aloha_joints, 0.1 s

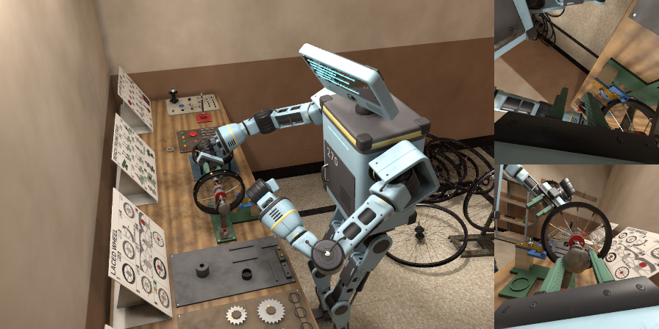R joints 66 44 -74 48 -12 86 -140, 523 -265 153, 1 100 -1, 87 0 50, 47. L joints 65 23 -61 101 102 -74 -11, 349 -49 193, -36 -70 -61, 87 -1 -50, 32. Torso joints 515. Base. Camera 711 1093 1166, -20 -79 -58, -97 25 -1
[1.137, 0.402, -1.071, 1.771, 1.776, -1.287, -0.193, 0.29, 1.153, 0.760, -1.288, 0.836, -0.213, 1.497, -2.444, 0.43, 0.515, 0.000, 0.000, 0.000]

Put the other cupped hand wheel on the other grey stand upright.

[1.137, 0.402, -1.071, 1.772, 1.776, -1.286, -0.192, 0.29, 1.151, 0.762, -1.286, 0.859, -0.214, 1.479, -2.441, 0.34, 0.515, 0.000, 0.000, 0.000]
